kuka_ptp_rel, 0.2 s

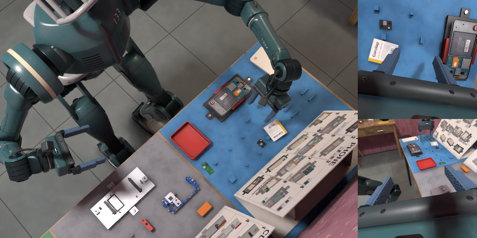R joints -13 32 43 139 -66 89 -49, 287 -232 201, 35 88 -32, 94 -30 18, 110. L joints 68 39 -62 71 -91 92 -72, 545 225 50, -9 -34 -94, -98 17 3, 71. Torso joints 330. Base. Camera 791 -321 1400, -29 24 -93, 73 68 -5

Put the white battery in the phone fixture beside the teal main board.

L: PTP_REL {A1 4.73, A2 -9.14, A3 -1.88, A4 -17.17, A5 -2.05, A6 1.23, A7 -9.25}
L: GRIP(74.0)
